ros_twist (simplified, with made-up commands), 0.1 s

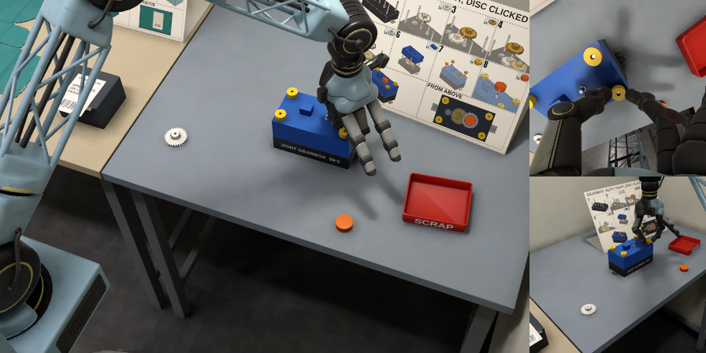R 681 -382 119, 0 0 -100, -57 -82 0, 19, tips 0 -21 176, 30 126 155, 0 22 177, -30 126 156. Base. Camera -259 -683 1291, 53 28 -80, 39 -92 -6

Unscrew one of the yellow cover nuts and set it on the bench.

twist: {linear: {x: 0.003, y: -0.006, z: -0.001}, angular: {x: 0.00, y: 0.01, z: 1.85}}
gripper: {position: 0.005}
thumb: {thumb_x: 0.000, thumb_y: 0.000, thumb_z: 0.000}
index: {index_x: 0.000, index_y: 0.000, index_z: 0.000}
middle: {middle_x: 0.000, middle_y: 0.000, middle_z: 0.000}
ring: {ring_x: 0.000, ring_y: 0.000, ring_z: 0.000}
cmd_vel: {linear: {x: 0.000, y: 0.000}, angular: {z: 0.00}}
